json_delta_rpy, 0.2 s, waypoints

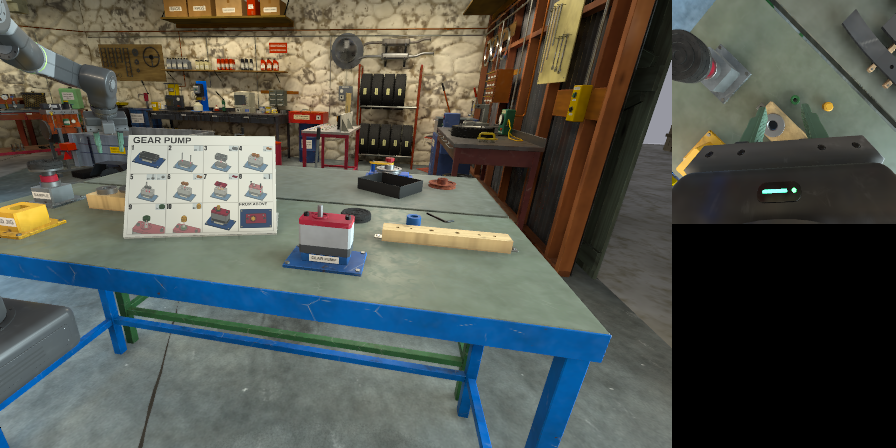R 713 236 187, 27 31 -91, 74 -67 -1, 49. Base. Camera -274 -698 367, 92 15 -36, 17 -98 2

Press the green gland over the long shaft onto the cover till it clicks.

{"arm": {"position": {"x": 17.6, "y": -0.2, "z": -52.9}, "rotation": {"roll": -1.3, "pitch": 1.0, "yaw": -0.5}}}
